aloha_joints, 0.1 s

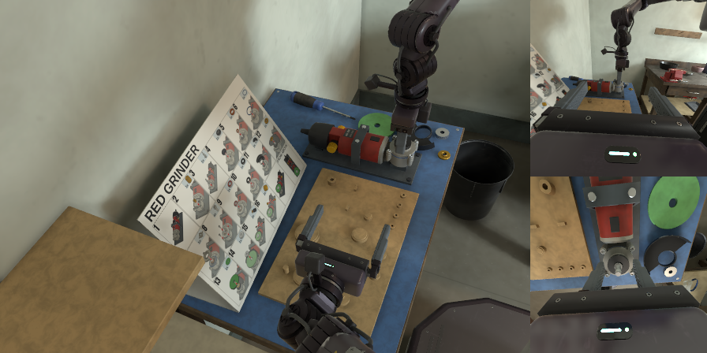R joints 90 46 -122 111 -60 -11 -27, 391 -198 91, 0 0 -100, 0 -100 0, 50. L joints 52 69 -97 95 5 64 -131, 406 148 212, -1 -100 0, -100 1 0, 110. Torso joints 850. Base. Camera 267 609 898, 36 -55 -75, -90 -42 -12
[0.899, 1.197, -1.688, 1.659, 0.085, 1.117, -2.278, 1.00, 1.571, 0.800, -2.121, 1.940, -1.048, -0.193, -0.479, 0.45, 0.850, 0.000, 0.000, 0.000]

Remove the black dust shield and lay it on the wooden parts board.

[0.899, 1.197, -1.688, 1.659, 0.085, 1.118, -2.277, 1.00, 1.572, 0.799, -2.121, 1.940, -1.050, -0.192, -0.477, 0.09, 0.850, 0.000, 0.000, 0.000]
